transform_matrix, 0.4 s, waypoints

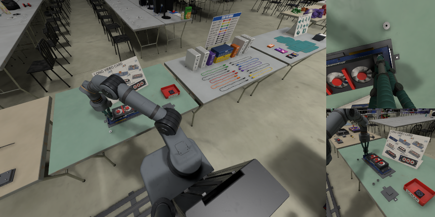R 597 292 78, -1 0 -100, -50 87 0, 11. Base. Camera 5 135 799, 53 -28 -81, -46 -89 0
matrix: -0.867 -0.499 -0.008 0.597 -0.499 0.867 0.000 0.292 0.007 0.004 -1.000 0.078; gripper: 0.011
base: 0.000 0.000 0.000

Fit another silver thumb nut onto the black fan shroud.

matrix: -0.434 -0.901 -0.006 0.577 -0.901 0.434 -0.002 0.302 0.004 0.005 -1.000 0.097; gripper: 0.028
